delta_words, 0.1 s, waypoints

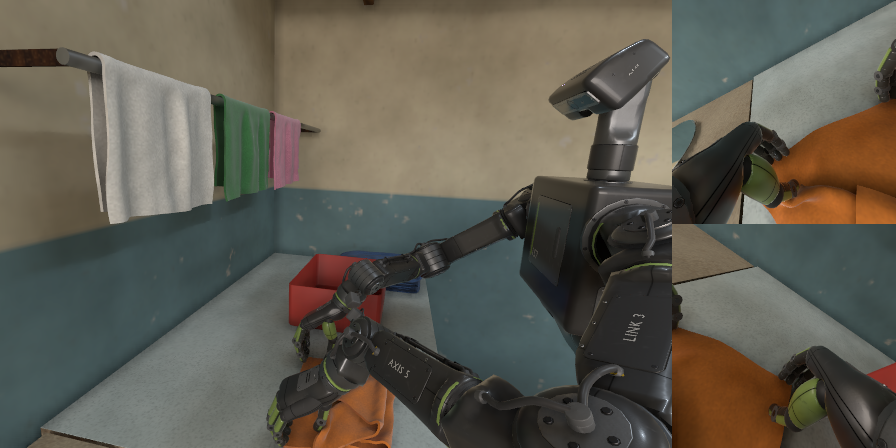R -30 465 693, -2 99 -14, -99 0 16, 37, tips 15 21 124, 21 72 125, 4 73 125, -13 73 121, -27 75 109. L -40 464 497, 1 98 17, 100 -1 -4, 36, tips 15 -21 124, 21 -72 125, 4 -73 125, -12 -73 122, -27 -74 109. Base. Camera 487, 1 21 98, 100 -4 0

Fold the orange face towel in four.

R down 1 away 2 tipaway 1 open 1t500499500i500501500m500499500r500499500l499500500 L right 1 down 3 open 1t500501500m499500500r500501500l500501500 B500500500
